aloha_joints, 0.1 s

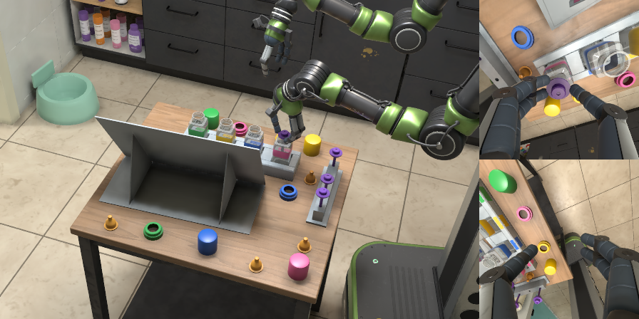R joints 7 15 95 37 -92 120, 583 -221 200, 0 0 -100, -50 -87 0, 63, tips 0 -41 145, 12 39 146, -12 39 146. L joints -22 8 92 14 -63 159, 536 6 132, 0 -1 -100, 75 -67 0, 29, tips 0 24 145, 12 -21 146, -12 -23 147. Torso joints 754. Base. Camera 578 1404 1299, 4 -74 -68, -99 -10 4
[-0.391, 0.144, 1.611, 0.249, -1.095, 2.768, 0.23, 0.000, 0.024, 0.145, 0.012, -0.021, 0.146, -0.012, -0.023, 0.147, 0.130, 0.264, 1.653, 0.637, -1.597, 2.087, 0.50, 0.000, -0.041, 0.145, 0.012, 0.039, 0.146, -0.012, 0.039, 0.146, 0.754, 0.000, 0.000, 0.000]

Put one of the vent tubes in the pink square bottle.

[-0.388, 0.145, 1.606, 0.257, -1.095, 2.755, 0.22, 0.000, 0.024, 0.145, 0.012, -0.021, 0.146, -0.012, -0.023, 0.147, 0.130, 0.265, 1.652, 0.637, -1.597, 2.087, 0.42, 0.000, -0.036, 0.145, 0.012, 0.035, 0.146, -0.012, 0.035, 0.146, 0.754, 0.000, 0.000, 0.000]
